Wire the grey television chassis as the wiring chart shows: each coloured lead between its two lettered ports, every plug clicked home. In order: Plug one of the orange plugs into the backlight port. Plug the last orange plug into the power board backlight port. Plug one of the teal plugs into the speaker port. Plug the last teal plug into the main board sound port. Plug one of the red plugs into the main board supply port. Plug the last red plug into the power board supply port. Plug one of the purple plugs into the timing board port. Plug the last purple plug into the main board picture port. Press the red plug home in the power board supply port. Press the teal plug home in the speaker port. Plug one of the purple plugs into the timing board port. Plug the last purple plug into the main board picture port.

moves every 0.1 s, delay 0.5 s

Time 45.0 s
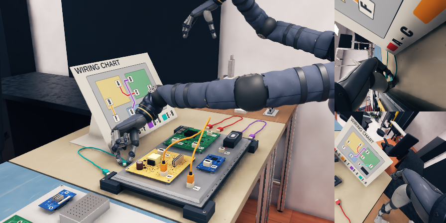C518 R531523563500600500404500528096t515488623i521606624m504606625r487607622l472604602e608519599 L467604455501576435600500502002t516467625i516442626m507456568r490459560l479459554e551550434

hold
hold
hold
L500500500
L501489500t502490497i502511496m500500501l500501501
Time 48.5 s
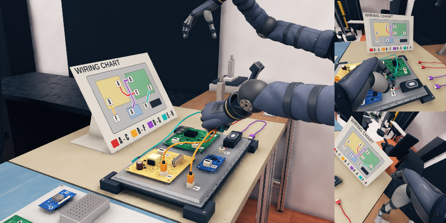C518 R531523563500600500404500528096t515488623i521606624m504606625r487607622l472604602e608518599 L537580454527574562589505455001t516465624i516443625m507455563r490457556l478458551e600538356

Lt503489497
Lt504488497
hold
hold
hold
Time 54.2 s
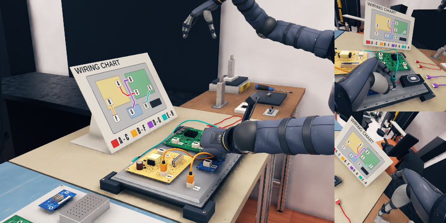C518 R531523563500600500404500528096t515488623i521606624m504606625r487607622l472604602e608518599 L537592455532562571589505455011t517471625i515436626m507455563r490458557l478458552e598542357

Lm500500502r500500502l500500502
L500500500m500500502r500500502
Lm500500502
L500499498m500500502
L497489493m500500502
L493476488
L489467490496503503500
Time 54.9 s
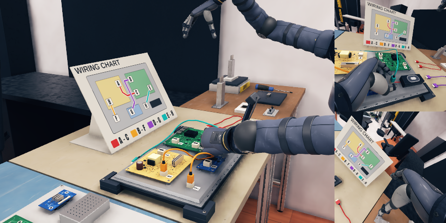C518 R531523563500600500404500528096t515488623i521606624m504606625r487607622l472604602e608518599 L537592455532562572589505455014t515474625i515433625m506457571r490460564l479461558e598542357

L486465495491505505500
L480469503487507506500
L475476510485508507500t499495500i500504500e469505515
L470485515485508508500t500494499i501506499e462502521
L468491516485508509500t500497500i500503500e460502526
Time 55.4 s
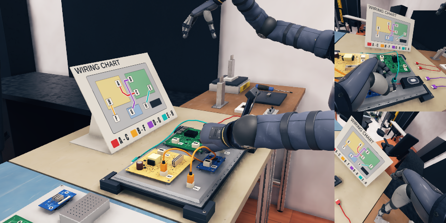C518 R531523563500600500404500528096t515488623i521606624m504606625r487607622l472604602e608518599 L536587452532562572589505455014t515474625i515433625m507457574r490460566l478461559e600540356

L468497517486508510500t501494498i501506498
L468501517486508511500t501487496i502513496m500500497r500500497l501499498
L468504517486508511500t500498499i500502499m499500500r500499500l501500500
L469508517487508511500t500496499i500504499m500500498r500499499l500500499
L471513516487508512500t499508503i498491503m500500502r500500502l500500501
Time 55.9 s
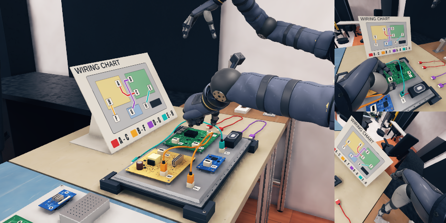C518 R531523563500600500404500528096t515488623i521606624m504606625r487607622l472604602e608519599 L524572453532580551582504443009t515470624i515436625m507457574r490460566l478461559e588541362

L474517514487508512500l500500501
L478523513488508513500e485499521
L483528511489507513500
L488526507492505509500t500501500
L492520504496503506500
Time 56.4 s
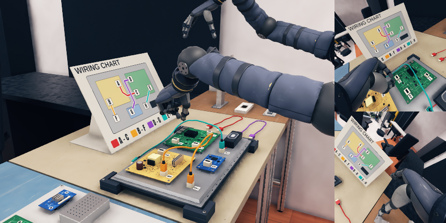C518 R531523563500600500404500528096t515488623i521606624m504606625r487607622l472604602e608519599 L506573461521595524572502431000t516463622i516444623m506457573r490459565l479461559e570542378

L495512502
hold
L500501500500500500500
L501500500
L501501500
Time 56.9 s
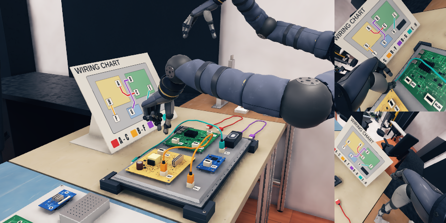C518 R531523563500600500404500528096t515488623i521606624m504606625r487607622l472604602e608519599 L494585467503600502562500421007t515469625i515437625m506457574r490460566l479461560e562543389

L500505500
L500510500500499500500
L500515500
L501517500499499500500
L501514500
L500509500
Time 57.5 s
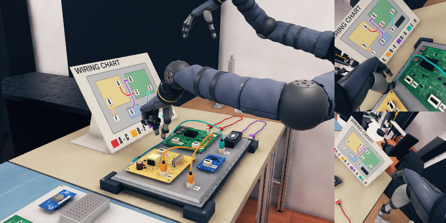C518 R531523563500600500404500528096t515488623i521606624m504606625r487607622l472604602e608519599 L493588467500600500561500421007t515469624i515437625m506457574r490460566l479461560e562544390

L500506500
hold
Lt500495500i500504500
Li500505500
Lt501494500i501505500
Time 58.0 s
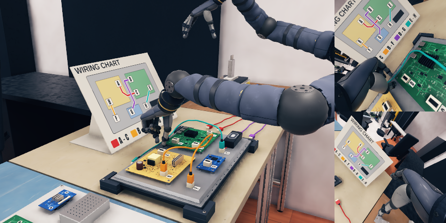C518 R531523563500600500404500528096t515488623i521606624m504606625r487607622l472604602e608519599 L493595467500600499562499421007t515469624i515437625m506457574r490460566l479461560e562547390

Lt500497499
Lt501493498i501506498m500500498r500500498l500500499
Lt501492498i501507498m500500497r500500497l501500497
L500501499m500500497r500500497
L501492499t500496499i501506498m500500497r500500497l501499497
L501482499500499500500t500496499i501506498m500500497r500500497
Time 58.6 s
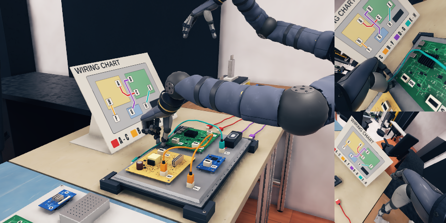C518 R531523563500600500404500528096t515488623i521606624m504606625r487607622l472604602e608519599 L493595467500600499562499422002t515466625i516442626m506457574r490460566l479461560e562547390

L500473500500497500500t500497499m500500497r500500497l500500498
L501468500500495500500m500500497r500499497l500500498e499484499
L503467499500493500500m500500497e500481497
L506468496500491500500t500496499l500499499
L513473492500490500500m500499498r500499499l500499499
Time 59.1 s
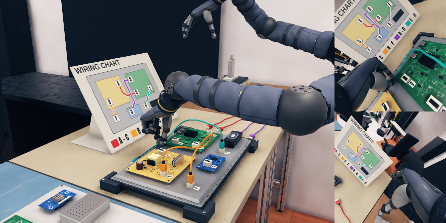C518 R531523563500600500404500528096t515488623i521606624m504606625r487607622l472604602e608519599 L493594467500600499562499421000t516460624i516445625m506457571r490460563l479461557e562547390

L519479488500490500500
L524487484500491500500i501506498
L526493483500491500500r499499499l500500499
L522497486500493500500
L515499491500495500500m500500499
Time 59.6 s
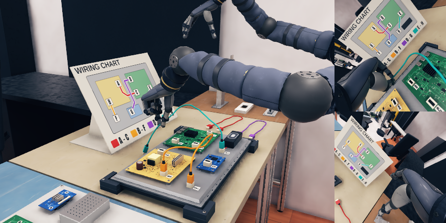C518 R531523563500600500404500528096t515488623i521606624m504606625r487607622l472604602e608519599 L494578466500600500570500429000t516460624i516445625m507456566r490459559l479460554e562539389

L507500496
L502501499
hold
hold
hold
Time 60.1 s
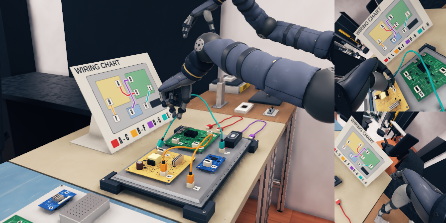C518 R531523563500600500404500528096t515488623i521606624m504606625r487607622l472604602e608519599 L506570459499600500581501442000t515460624i516445625m507455565r490458558l478459552e570537378

hold
hold
hold
hold
hold
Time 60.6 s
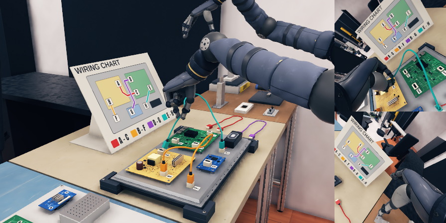C518 R531523563500600500404500528096t515488623i521606624m504606625r487607622l472604602e608519599 L508570458500600500582500443000t515460624i516445625m507455564r490457558l478459552e571537377

hold
hold
hold
hold
L505506503
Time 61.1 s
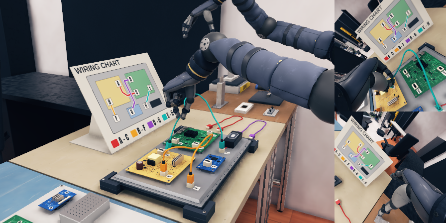C518 R531523563500600500404500528096t515488623i521606624m504606625r487607622l472604602e608519599 L508570458500600500582500443000t515460624i516445625m507455564r490457558l478459552e571537377

L510512507
L511517513
L511519518
L510522519e494504507
L509524516e495503506
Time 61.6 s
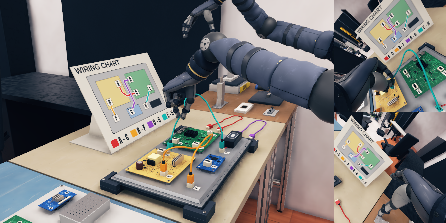C518 R531523563500600500404500528096t515488623i521606624m504606625r487607622l472604602e608519599 L508570458500600500582500443000t515460624i516445625m507455564r490457558l478459552e571537377

L509526513
L508526510
L505521507
L503516505
L502508503t500500499i500502499m500500502r500501501l501500501
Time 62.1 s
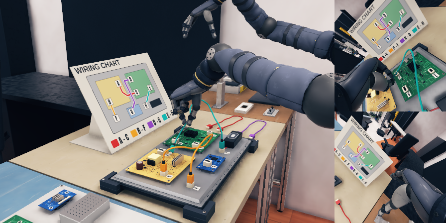C518 R531523563500600500404500528096t515488623i521606624m504606625r487607622l472604602e608519599 L513579465500600500582500443000t515460624i516445625m507455564r490457558l478459552e569539379

L501503501t499507500i499494500m500501506r501502504l500500502
Lt500512501i499489501m500501504r500502507l500501504
Lt500512501i499489500m500501507r500501506
Li499493500r500500504
Lt500503500r500500502l500500502
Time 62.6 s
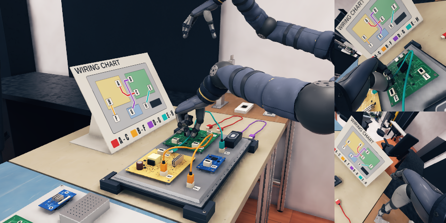C518 R531523563500600500404500528096t515488623i521606624m504606625r487607622l472604602e608519599 L517590470500600500582500443000t515460624i516445625m507455564r490457558l478459552e568543381

hold
hold
Ll501500501
hold
hold
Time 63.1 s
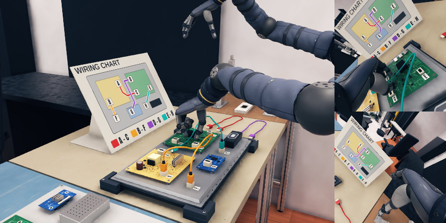C518 R531523563500600500404500528096t515488623i521606624m504606625r487607622l472604602e608519599 L517591470500600500582500443013t515473624i515434625m507457573r490460565l478460556e567543381

L500500500l500501501
L500494500
L500487500
L501480500
L501476500
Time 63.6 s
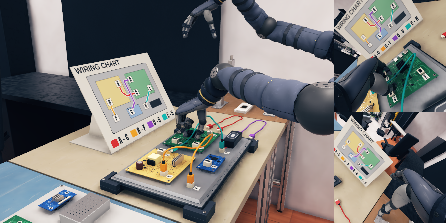C518 R531523563500600500404500528096t515488623i521606624m504606625r487607622l472604602e608519599 L517591470500600500582500443014t515474624i515433625m507457574r490460566l479460558e568543381

L500483500
hold
hold
hold
hold
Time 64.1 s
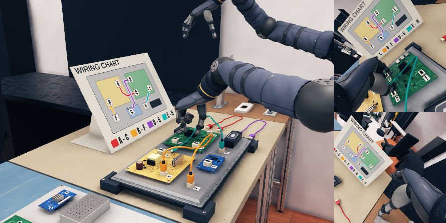C518 R531523563500600500404500528096t515488623i521606624m504606625r487607622l472604602e608519599 L517585470500600500582500443014t515474624i515433625m507457574r490460566l478461559e567541381

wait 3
L501496500495500501500t500501500i500499500
L501490501491501503500
L500485501487502504500
L498483500485503504500
L495486495484503505500e490481517
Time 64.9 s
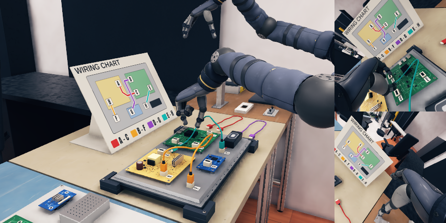C518 R531523563500600500404500528096t515488623i521606624m504606625r487607622l472604602e608519599 L517581470500600500582500443014t515474624i515433625m507457574r490460566l478461559e567540381

L491491490483502505500
L489497486483502505500
L489502486484502505500
L489505486484502505500
L489507487483503505500
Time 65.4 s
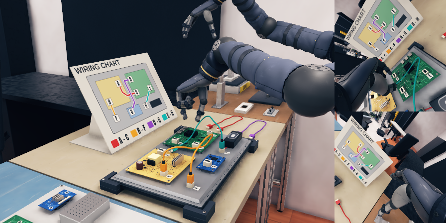C518 R531523563500600500404500528096t515488623i521606624m504606625r487607622l472604602e608519599 L516575470494598482581494441015t515475624i515432625m507457574r490460566l478461559e563536387

L490511488483503505500
L491515489484502505500
L494519492484503505500
L496520494485503505500
L497519496489502504500
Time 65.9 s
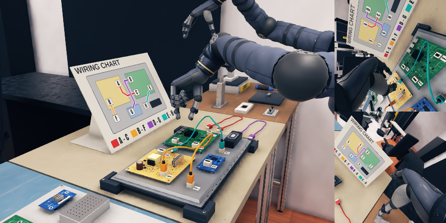C518 R531523563500600500404500528096t515488623i521606624m504606625r487607622l472604602e608519599 L511573462484587454580483442015t515475624i515432625m507457574r490460566l478461559e560531392

L497516496493501502500
L498510497
hold
L501501500
hold
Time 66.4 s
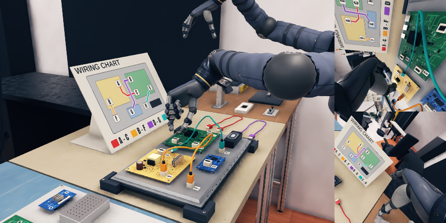C518 R531523563500600500404500528096t515488623i521606624m504606625r487607622l472604602e608519599 L506580456474568431578473444015t515475624i515432625m507457574r490460566l478461559e557532398

hold
hold
L498507499500499497500
L497514498499499494500e498500505
L497519498499499491500e498501505
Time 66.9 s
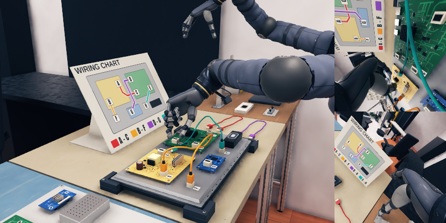C518 R531523563500600500404500528096t515488623i521606624m504606625r487607622l472604602e608519599 L505584454473563427578471445015t515475624i515432625m507457574r490460566l478461559e556534399

L497521499500499491500
L498518499500500494500
L500512499
L501507500
hold
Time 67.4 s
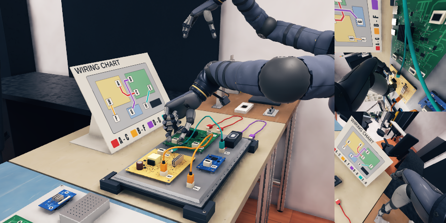C518 R531523563500600500404500528096t515488623i521606624m504606625r487607622l472604602e608519599 L504587454477564427577466446015t515475624i515432625m507457574r490460566l478461559e556534400

Li500498501
Lt500496500i500501501
Lt500495500i500502501
Li500504500
Lt500496500i501505500
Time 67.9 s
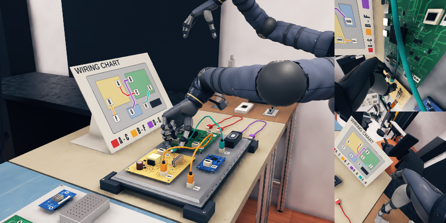C518 R531523563500600500404500528096t515488623i521606624m504606625r487607622l472604602e608519599 L504593454482565426575460446015t515475624i515433625m507457574r490460566l478461559e555537402

Lt500496500i501505500
Li500504500
Lt500496500i500504500
Lt500499500i500501500
Lt500491497i501509497m500500499r500500499l501500499
Lt501482493i503517493m500500497r500500497l501500497
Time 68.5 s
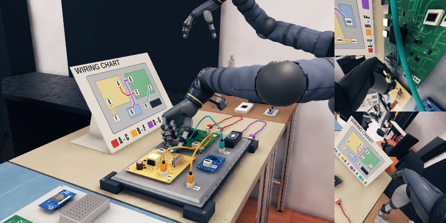C518 R531523563500600500404500528096t515488623i521606624m504606625r487607622l472604602e608519599 L504594454482565427574460446007t515469624i515438625m507457574r490460566l478461559e555537402

Lt502477490i504522490
Lt502478491m500500497r500500497l501500497
Lt502478491m500500497r500500497
Lm500500497l501499498
Li501522490m500500497r500500497l500500498
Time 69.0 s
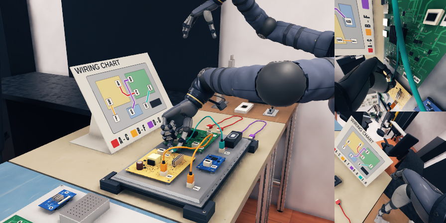C518 R531523563500600500404500528096t515488623i521606624m504606625r487607622l472604602e608519599 L504594454482565427574460446003t516467624i516442625m507457574r490460566l479461559e555537402

L500500499
L500489499501499499500t504478491m500500497r500499497l500500498
L500476500503499499500t504481493i503518492m500500497l500499498
L502473502508498497500t503488496i502511496m500500497r500499498
L503475504513495494500t502491497i501509497m500499498r500499498l500499499
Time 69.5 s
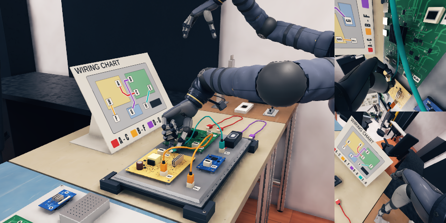C518 R531523563500600500404500528096t515488623i521606624m504606625r487607622l472604602e608519599 L504593454482565426575460447000t515465623i519443625m507457569r490460561l479461555e555537402

L504478504515494493500t501491497l500499499
L505479505516494493500m500499499r499499499
L506480505516494494500r499498499l500499500e506491489
L507481507516494494500
L509483509516494493500
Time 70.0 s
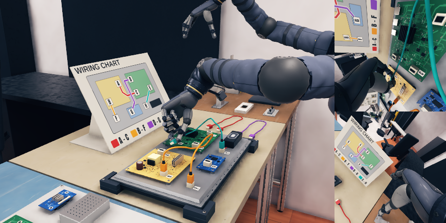C518 R531523563500600500404500528096t515488623i521606624m504606625r487607622l472604602e608519599 L504586454485570430575462446001t516465624i517443625m507456564r490459558l479460552e556534400

L511487511516495493500
L512491511516495494500
L513493512517494494500
L514495513517494494500
L514498513516494494500
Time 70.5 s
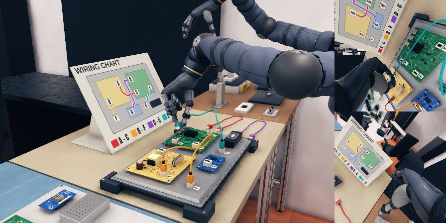C518 R531523563500600500404500528096t515488623i521606624m504606625r487607622l472604602e608519599 L508575458501588453577469444002t517466624i516442625m507455563r490457556l478458551e559531394

L514499514516494494500
L515501514517494494500t499491498
L515502513517495495500
L515503513517495495500t500489497i502511497
L515505513517494495500t500490497i501509497
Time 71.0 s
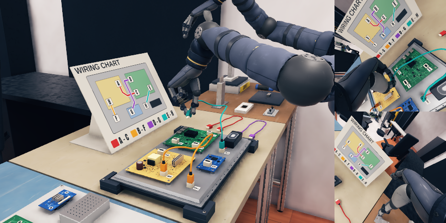C518 R531523563500600500404500528096t515488623i521606624m504606625r487607622l472604602e608519599 L515569465515597483579477443002t517466624i516442625m507455563r490457556l478458551e562533389

L514507513517494495500e512507485
L513510512517495495500
L512513511517495495500t501489496i502511496
L510518508517494495500t501490497i502509497
L508521505517494496500
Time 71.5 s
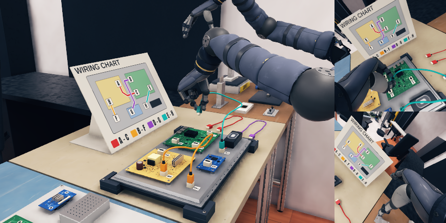C518 R531523563500600500404500528096t515488623i521606624m504606625r487607622l472604602e608519599 L523569474525596515583487446002t516466624i516442625m507455563r490457556l478458551e566538382

L505524502517494496500t501487496i502512496
L503524501516495496500t501490497i501509497
L503523501511496497500
L502521500505498499500
L501513501
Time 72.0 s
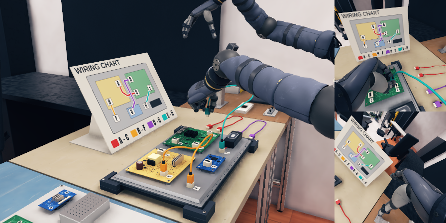C518 R531523563500600500404500528096t515488623i521606624m504606625r487607622l472604602e608519599 L530574482530583547588495452002t516466624i516443625m507455563r490457556l478458551e573544375

hold
L500501500500500500500
hold
hold
hold
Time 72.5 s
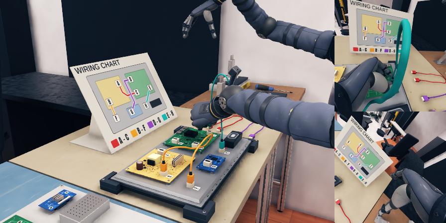C518 R531523563500600500404500528096t515488623i521606624m504606625r487607622l472604602e608519599 L532586483530568566591500459002t516466624i516442625m507455563r490457556l478458551e579551371

hold
hold
L501502501499498501500
L502502501497495502500
L503501501497494503500
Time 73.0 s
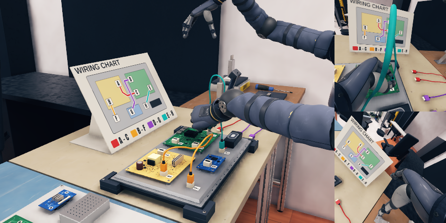C518 R531523563500600500404500528096t515488623i521606624m504606625r487607622l472604602e608519599 L532587483530568567591500459002t516466624i516442625m507455563r490457556l478458551e579551371

L502501501497495503500
L501502501498497502500
L500503501
L500504500
L500504500
